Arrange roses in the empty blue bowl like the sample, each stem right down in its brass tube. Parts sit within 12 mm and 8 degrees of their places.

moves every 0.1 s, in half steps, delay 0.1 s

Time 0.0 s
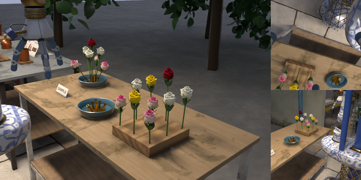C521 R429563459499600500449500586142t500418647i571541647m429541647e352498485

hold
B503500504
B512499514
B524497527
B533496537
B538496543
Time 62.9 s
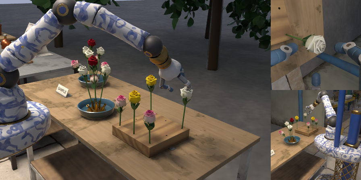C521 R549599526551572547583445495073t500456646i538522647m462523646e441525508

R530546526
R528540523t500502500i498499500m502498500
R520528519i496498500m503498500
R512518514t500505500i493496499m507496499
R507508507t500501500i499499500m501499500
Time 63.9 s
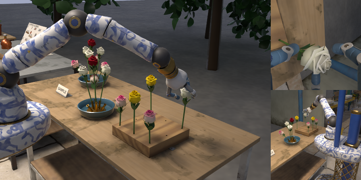C521 R557611533551572547583445495064t500459646i535520647m465520646e449535510

Rt500504500i496498500m504498500
Rt500504500i496498500m504498500
Rt500504500i496498500m504498500
Rt500499500i500499500m504498500
Ri501500500m504498500
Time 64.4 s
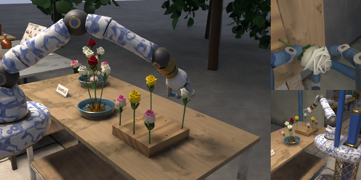C521 R557611533551572547583445495054t500464646i530518647m471517646e449535510

Rt500501500i498499499m501499500
Rt500506499i493496498m505497498
Ri492496498
Rm506497498
Rt500505499
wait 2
R500486500
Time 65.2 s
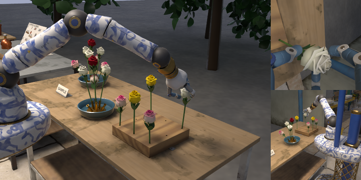C521 R557611533551572547583445495051t500464646i529517646m472516646e449535510

R500468500
R500442500
R499422501500498500500
R486420503500490500500e482476505
R468432511501482499500
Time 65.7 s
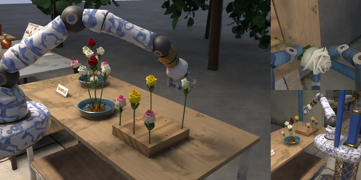C521 R557598533550572547583445496051t500465646i529517646m473516646e446532511

R445448520503474497500
R428464523503466497500
R422476528503462497500
R420484529504460498500
R416490531504460498500
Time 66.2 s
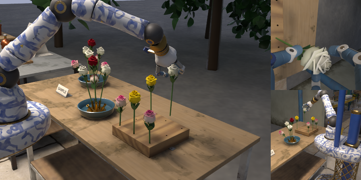C521 R540587539538570561580442517051t500465646i529517646m473516646e438522509

R413494533506460497500
R412498538506460497500
R411502542504460498500
R408506545503460497500
R404510546503460497500
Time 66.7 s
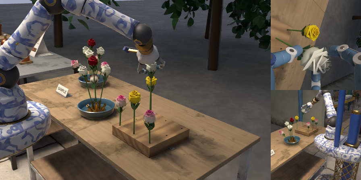C521 R517586549517566573568439540050t500465646i528517646m473516646e430515506

R402512548504462498500
R404512549504462498500
R404510549503460497500
R404508549503460497500
R404508549504460498500
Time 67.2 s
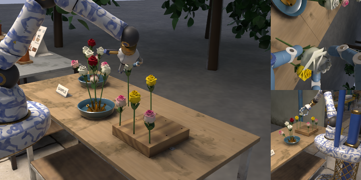C521 R491588562493564577549435558050t500465646i528517646m473516646e423510507

R404508549504460498500
R404508549503460497500
R407508549503460497500
R411510548503462497500
R421514543503468500500
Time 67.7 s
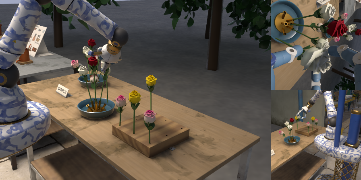C521 R465590575468562572524432569050t500465646i528517646m473515646e418508510

R443516531503478500500
R469518518501486499500
R487512507
hold
hold
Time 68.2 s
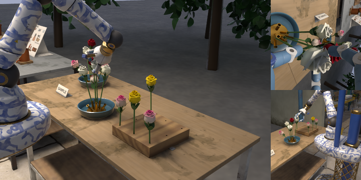C521 R454594580459561568513431571050t500465646i528517646m473515646e418508513

hold
R500500500i496497499m504498499
R499500504501500501500
R496502507
R496504507501500501500
R496504507
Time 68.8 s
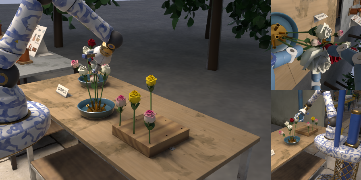C521 R454594581458560568514430570049t500466646i528515646m473516646e418508513

R497504506
R496504504501500501500i496499499m505497499
R497504503
R499504501
R500506503
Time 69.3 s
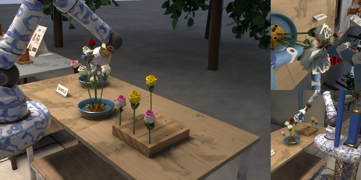C521 R453595582458559569514430570049t500466646i528515646m473516646e419509513

R500508503
R500510503
R500512500
R500512500i496500499
R501512499501500501500
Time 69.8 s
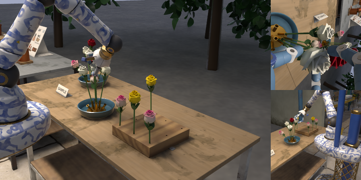C521 R453598583458559569514430570048t500466646i528515646m473515646e420509514

R501510499
R503510500501500501500
R503512500e506506508
R501512499501500501500
R501512499
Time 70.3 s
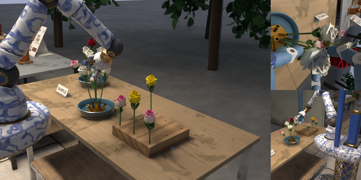C521 R454601583457558569515429569048t500466646i527516646m473515646e423511515

R503510497501500501500
R503510500
R501512501
R500512503
R499510501i497500500m506497498
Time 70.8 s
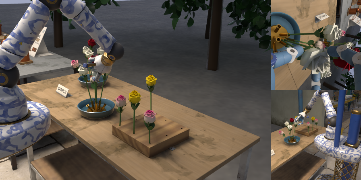C521 R454604583456557570516428568048t500467646i527516646m473515646e425513515

R499510501
R499510501i496497499m504498499
R500512503
R500512503
R499510501i495499499
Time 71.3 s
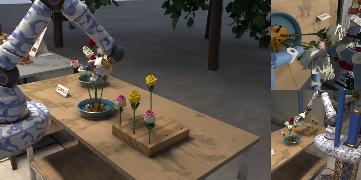C521 R454607583457557570516428568048t500467646i527515646m473516646e427514516

R499510501
R499510501
R500512503
R501508501m504497498
R500500500
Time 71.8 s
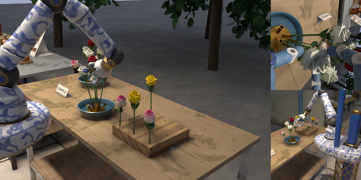C521 R454610584456557570515428568047t500467646i527515646m473516646e428515517

hold
Rm504496499
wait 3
R500498500
R500486497i495499499
R501470493
